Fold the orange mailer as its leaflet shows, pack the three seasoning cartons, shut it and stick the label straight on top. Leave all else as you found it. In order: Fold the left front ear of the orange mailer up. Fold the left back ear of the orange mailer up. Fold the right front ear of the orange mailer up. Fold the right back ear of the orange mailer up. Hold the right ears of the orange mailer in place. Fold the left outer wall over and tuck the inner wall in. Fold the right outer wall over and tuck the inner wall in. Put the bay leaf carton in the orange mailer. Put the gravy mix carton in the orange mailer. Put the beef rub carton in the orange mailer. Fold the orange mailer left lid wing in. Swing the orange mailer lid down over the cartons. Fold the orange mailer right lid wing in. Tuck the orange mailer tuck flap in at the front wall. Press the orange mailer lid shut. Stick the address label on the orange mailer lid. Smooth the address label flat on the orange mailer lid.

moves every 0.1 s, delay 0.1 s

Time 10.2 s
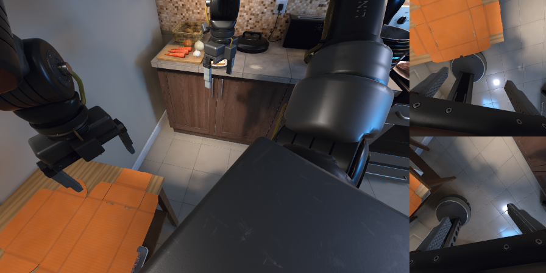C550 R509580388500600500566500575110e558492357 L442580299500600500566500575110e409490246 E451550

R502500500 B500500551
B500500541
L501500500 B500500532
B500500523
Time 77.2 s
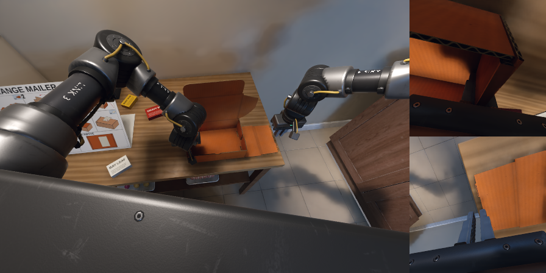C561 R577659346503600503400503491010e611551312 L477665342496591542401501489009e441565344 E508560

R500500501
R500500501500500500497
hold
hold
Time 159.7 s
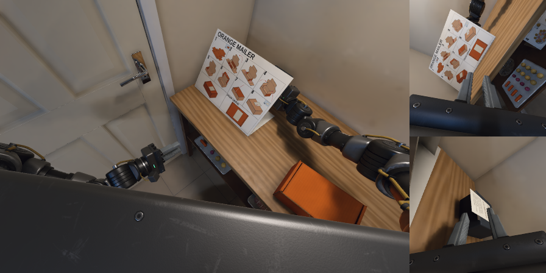C561 R583648410486521597532409525036e612601292 L471643324576520562504594466019e364601290 E508560

R497506521500500500478
R498501514
R499499506500501500482
R501497500
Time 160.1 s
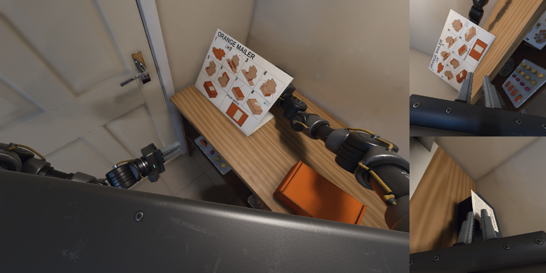C561 R582650418485521597532409525007e602602298 L471643324576519562504594466019e365601290 E508560

R500498499
hold
hold
R499502498
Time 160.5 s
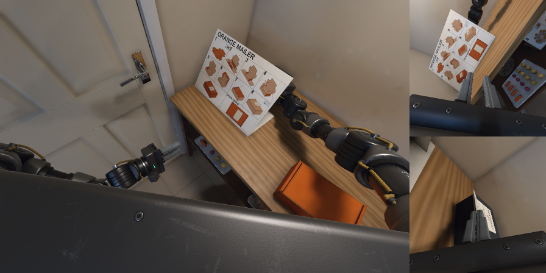C561 R583649419486520597532408524000e602602298 L471643324576520562504594466019e364601290 E508560

hold
hold
R499491498500499498500
R500479497502499497500
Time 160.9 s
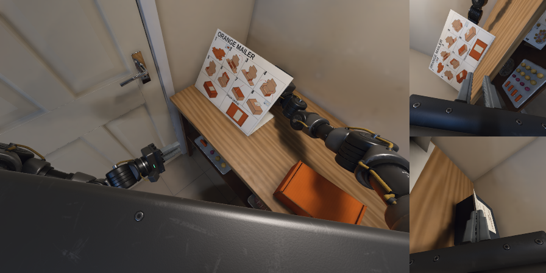C561 R583649419486521597532408524000e602602298 L471643324576519562504594466019e364601290 E508560

R503472490503499496500
R509474481503499497500
R516483468e541487476
R521489457501498499500
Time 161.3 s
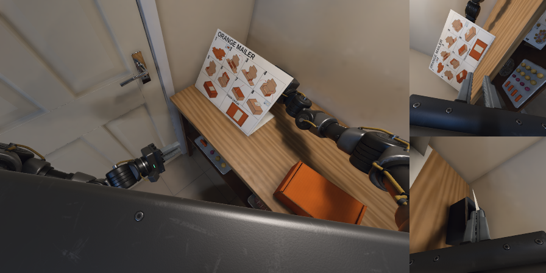C561 R584640414486518597527406522000e615597293 L471643324576519562504594466019e365601290 E508560

R523494450
R523494448500498500500
R519494447500498500500
R516494446500498500500
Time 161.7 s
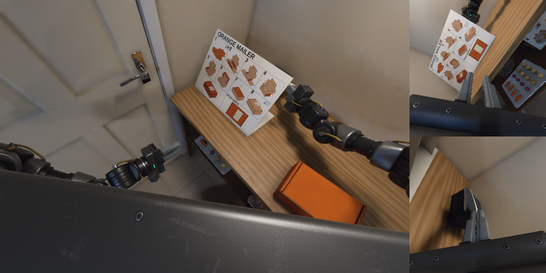C561 R591637398484518597526406522000e627594282 L471643324576519562504594466019e364601290 E508560

R511494443500497500500e531486459
R507493441e528485459
R504493438501497500500e524486459
R501493437e521487458
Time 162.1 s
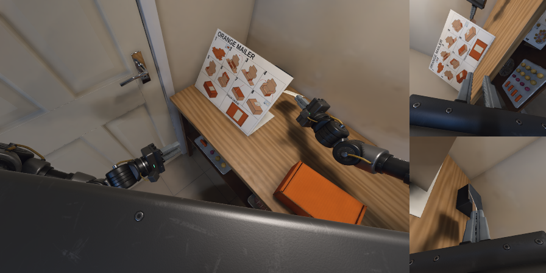C561 R596634377482519596525406523000e640588266 L471643324576519562504594466019e364601290 E508560

R499493438501497500500e518486459
R498494438e516486460
R499495437500498500500e514485461
R499496438500498501500
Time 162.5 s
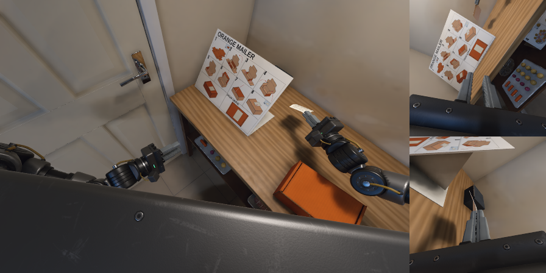C561 R596632353479518596525406524000e647583250 L471643324576519562504594466019e364601290 E508560

R500496438501497501500
R500498438501497500500
R501499437
R500500438500498500500
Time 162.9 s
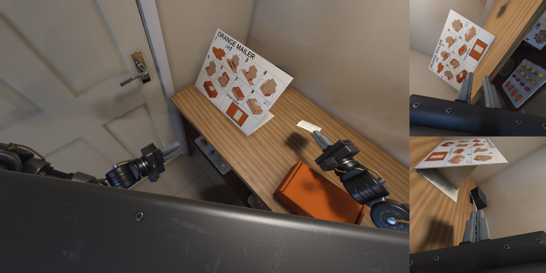C561 R596630326476519595524406524000e652576233 L471643324576519562504594466019e364601290 E508560

R501500438500498500500
R500501437501497500500
R501501437
R500501441501498501500
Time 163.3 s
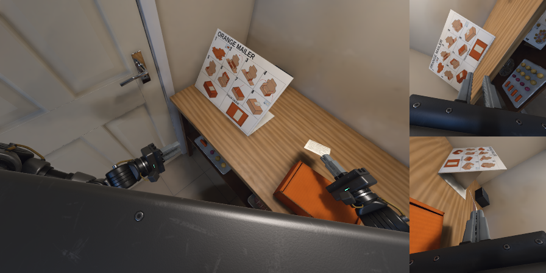C561 R597630303473519595523406525000e653570223 L471643324576519562504594466019e364601290 E508560

R500500461
R500500482500499500500
hold
R500501501
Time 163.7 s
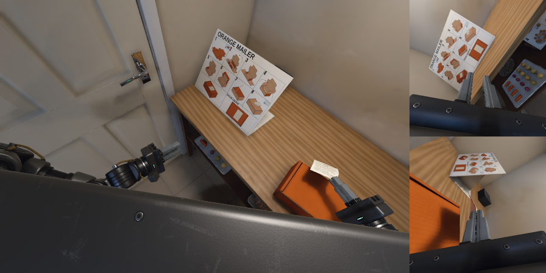C561 R597630290472518594524406525000e653569221 L471643324576519562504594466019e364601291 E508560

hold
hold
hold
R501500500
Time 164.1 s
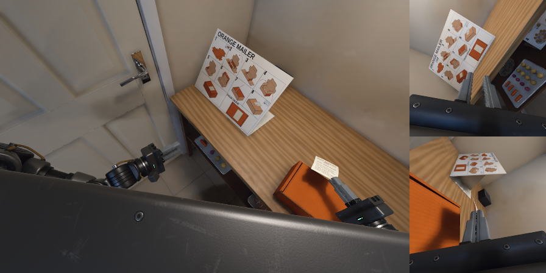C561 R597630290472518594523406525000e653569220 L471643324576519562504594466019e364601290 E508560

hold
hold
hold
hold
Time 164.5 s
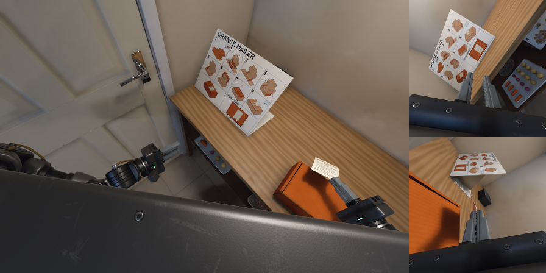C561 R597630290472518594523406525000e653569220 L471643324576519562504594466019e364601290 E508560

R499500501
R499500502 B500500499
R499500502500499500500 L501500500 B500500497
R499500501 L502500500500501500500 B500500495
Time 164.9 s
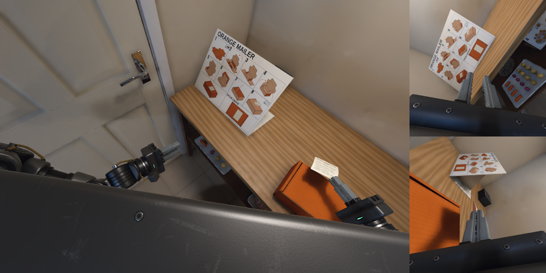C561 R597630290472518594523406525000e653569220 L471643324576519562504594466019e364601290 E508560

R499500501 L503500501 B500500493
R498500502 L503500501 B500500492
R497500504500499500500 L503500501 B500500491
R496500506500498500500 L502500500500501500500 B500500491
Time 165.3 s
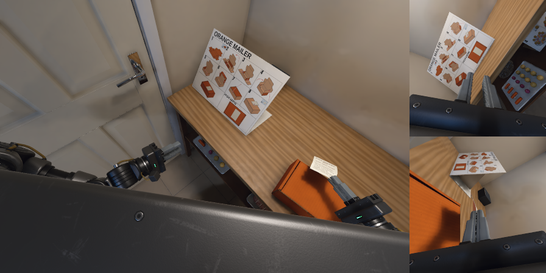C561 R596630291471518594523406526000e653569221 L472643324577519561504594466019e365601291 E508560

R496500507500498500500 L502500500 B500500489
R495500508500498500500 L502500500 B500500488
R495499508500498500500 L503500500 B500500486
R494500508500497500500 L502500500500501500500 B500500486
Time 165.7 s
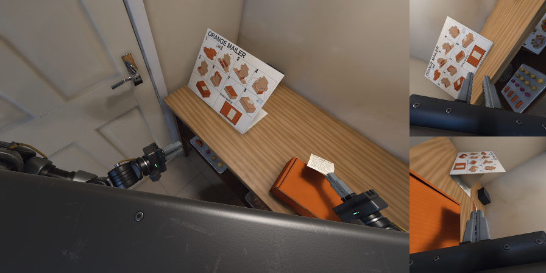C561 R595630293468518593522406526000e653569222 L473643325577519560503594466019e365601291 E508560

R493500509500497500500 L502500500 B500500484
R492500511500497500500 L502500501 B500500484
R491499512500497500500 B500500482
R490500512500496500500 L502500501 B500500481
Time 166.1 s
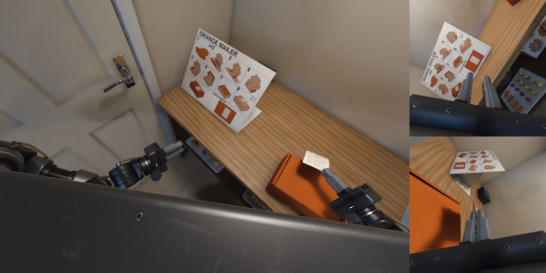C561 R592630297465518592521406527000e653570223 L474643325578519560503594466019e365601291 E508560

R490500512500496500500 L502500500500501500500 B500500480
R490500513500496500500e501501509 B500500480
R489499514500496500500 L501499500 B500500479
R487500515500495500500 B500500478
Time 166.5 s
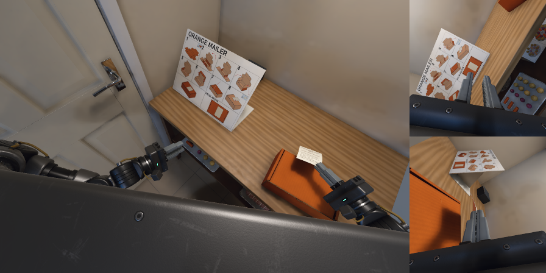C561 R588630302460518590520406528000e653571226 L475643325578519559503594466019e365602291 E508560

R487500514500495500500 L502500500 B500500478
R487500515500495500500 L502500500 B500500477
R486500515500495500500 B500500476
R485500515500495500500 L501500501500501500500 B500500476
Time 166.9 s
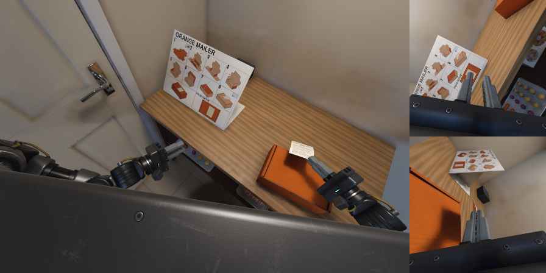C561 R583630308455518587518406529000e653572230 L475643325578519559503594466019e366602291 E508560

R484500515500495500500 B500500475
R484500515500495500500 L501500500 B500500475
R483500516499494500500 B500500474
R483500515499494500500 B500500474
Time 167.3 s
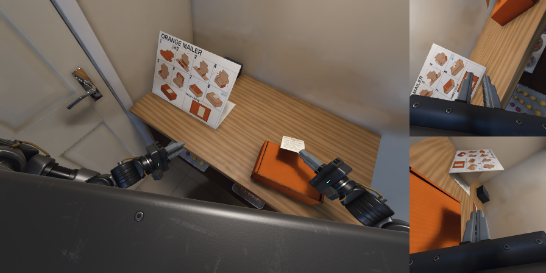C561 R577631313449518584516406530000e652575233 L476643325579519558502594465019e366602292 E508560

R482499516500494500500 B500500474
R481500515500494500500 B500500474
R481500515500494500500 B500500474
R481500515500494500500 L501500500 B500500474
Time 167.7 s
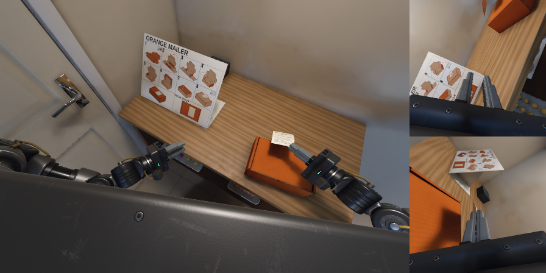C561 R570631319442518580514406531000e651578239 L476643325579519558502594465019e366602292 E508560

R481499515500495500500 B500500474
R480499514500495500500 B500500474
R480500513500494500500 B500500474
R480500513500494499500e495505520 L499500500 B500500475
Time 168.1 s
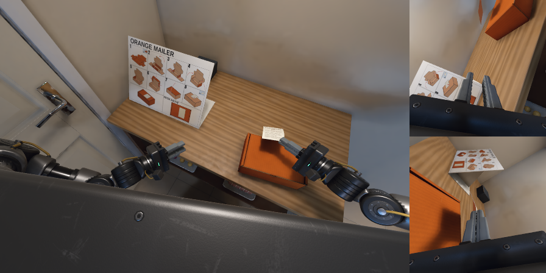C561 R563631325437518575512406532000e649581244 L476643325579519558502594465019e366602292 E508560

R479500513500494499500 B500500475
R479500512500494500500 B500500475
R479500512500494500500 B500500476
R480500511500495500500 L499500500 B500500476
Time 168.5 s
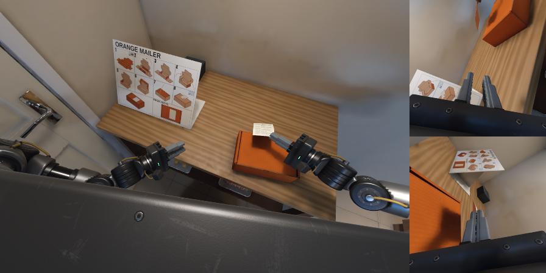C561 R555631330431518570509406533000e647584252 L476643325579519558502594465019e366602292 E508560

R480499511500495500500 B500500477
R480500510500495500500 B500500477
R481500510500495500500 L499499500 B500500479
R481500509500495500500 L498499500500499500500 B500500480
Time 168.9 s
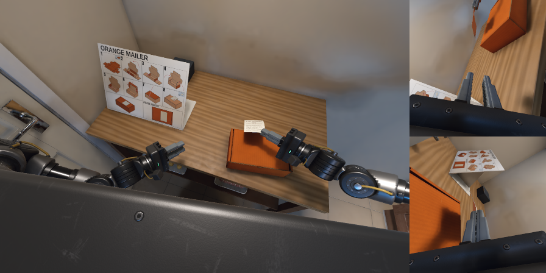C561 R547630334426518565507406533000e643587258 L475643325579519558502594465019e366602293 E508560

R481500508499495500500 B500500480
R482499507500495500500 L498500499 B500500481
R483499507500495500500 B500500482
R483500506500496500500 L498501499 B500500483
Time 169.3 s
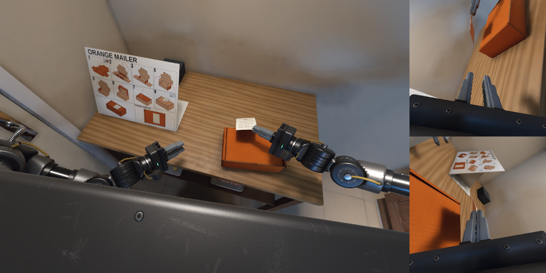C561 R540630337422518560504406534000e640589264 L475643325578519559503594466019e366602292 E508560

R484500506500496500500e492502516 B500500484
R484500505500496500500 L498500499500499500500 B500500485
R486500505500496500500 L498500499 B500500486
R486500504500497500500 L498500500 B500500487
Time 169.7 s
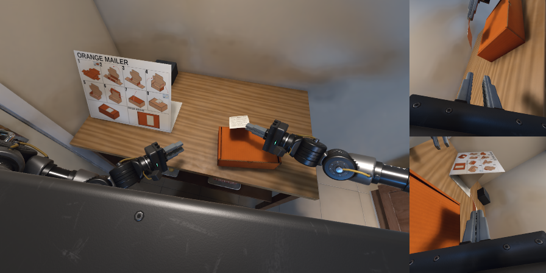C561 R534630339419518556503406534000e638590269 L474643325578519559503594465019e365601291 E508560

R488500504500497500500 L498500500 B500500489
R488500504500497500500 L498499500500499500500 B500500490
R489500504500497499500 L497499499 B500500491
R490500503 B500500492
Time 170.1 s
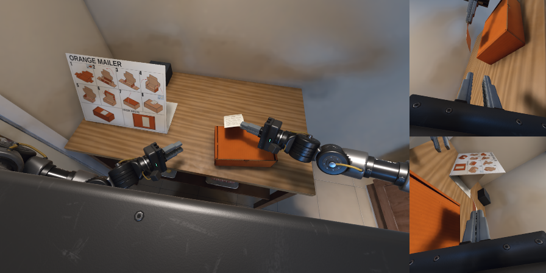C561 R529631341417518552501406534000e635591273 L473643324577520560503594465019e365601291 E508560

R492499502500498500500 L498500499 B500500494
R493500502 L498500500 B500500495
R494499502500498500500 L497500500500499500500 B500500496
R495500501 L497500500
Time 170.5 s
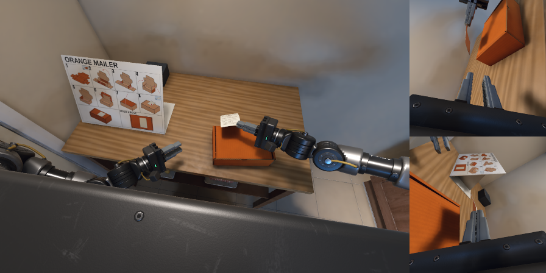C561 R526631342416518551500406534000e633591276 L472643324577519561503594465019e365601291 E508560

R496499501500499500500 L497500499500499500500
R496500500 L498500499
R497500501 L498500499500499500500
hold
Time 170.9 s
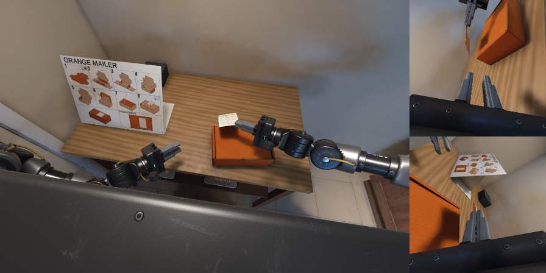C561 R525630342415518550500406534000e633592277 L472643324577519561504594466019e364601290 E508560

hold
hold
R508502492500500499500 L512498508492499502500
R516505484499500497500 L525495517483498505500
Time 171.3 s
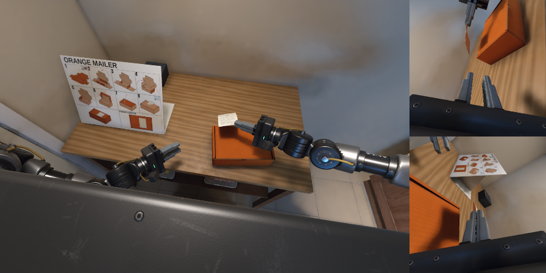C561 R525630342415518550500406534000e632592277 L471643324576520562504594465019e364601290 E508560

R522507478499501496500 L534492523478497507500
R523507478499501497500 L535492522477497508497
R522508477499500497500 L534493521477496507500
R521507478498500497500 L533493520477496507500e536459566
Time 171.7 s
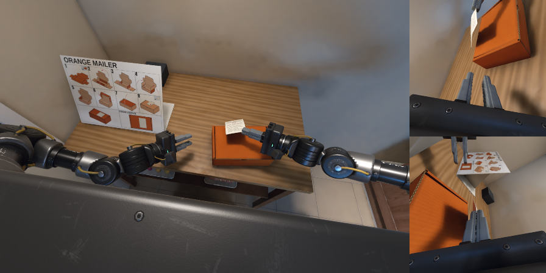C561 R532633335417522551496407535000e637589270 L484640332571542556499581441018e370599302 E508560

R520507479498500496500 L532495518478497507500e543445570
R520507480499500497500 L531496516480497507500e552434569
R517508483499500497500 L532499512479497507500
R513511485499500498500 L534501509478496508500
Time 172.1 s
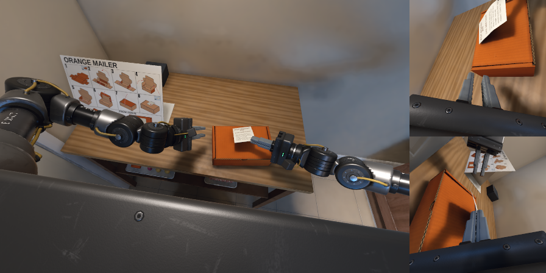C561 R540636327418527550492407537000e643586262 L496639338565561545496562421016e386582326 E508560

R507512489498500499500 L535503506477496508500
R503514493498500499500 L537505503476496508500
R501512497498500500500 L537506500476496508500e565466518
R500512499498500500500 L538506498476496508497e561476511
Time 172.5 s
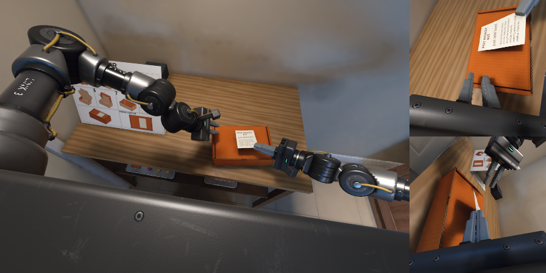C561 R543640323418530550491408539000e644585259 L510640341557577527495536407016e412561342 E508560

R500511499 L539505497477496508500
R499509499 L540505497477496508500
R499506499 L530503498483497505500
hold
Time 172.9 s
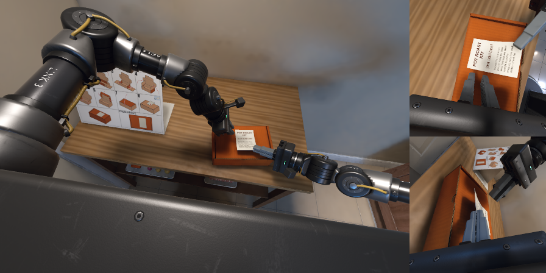C561 R543644323418530549491409541000e643587259 L525641340548588505498507400013e433554345 E508560

hold
L499499500500500500500
hold
L501500500
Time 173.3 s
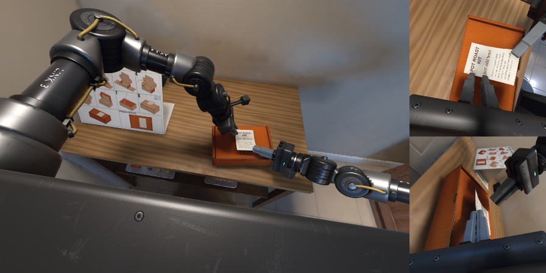C561 R543644323418530549491409541000e643588259 L527641340547588501499502400013e438555345 E508560

hold
hold
R500500500
hold
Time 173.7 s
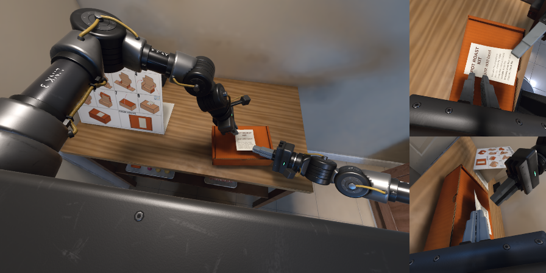C561 R543644323418530549491409541000e643588259 L527642340547588501499502400013e438555345 E508560

hold
hold
R502499500 L511505501
R503499500 L522510502
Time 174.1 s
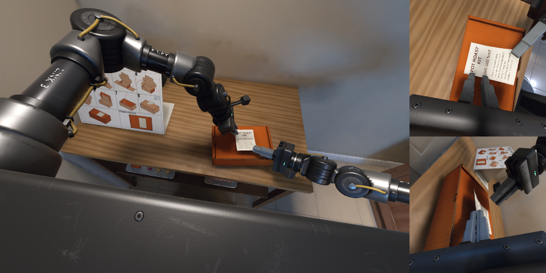C561 R543644323418530549491409541000e643588259 L527642340547588502499502400013e438555345 E508560

R504499500 L530514502
R505500499 L529513502
L519508501
L508503500
